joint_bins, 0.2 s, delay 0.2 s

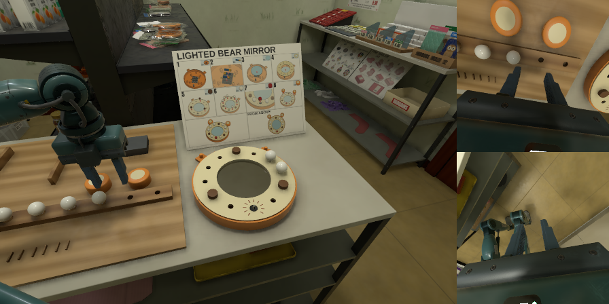R joints 127 80 -112 130 -75 98 54, 316 -315 157, 0 0 -100, -6 -100 0, 30. L joints 93 84 -89 120 -87 93 -114, 357 369 98, 0 -1 -100, 48 -88 1, 44. Torso joints 309. Base. Head 17 39. Camera 111 25 448, 74 23 -63, 30 -96 0

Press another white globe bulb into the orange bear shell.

128 128 128 128 128 128 128 70 126 132 127 129 126 125 124 103 128 128 128 128 128 128
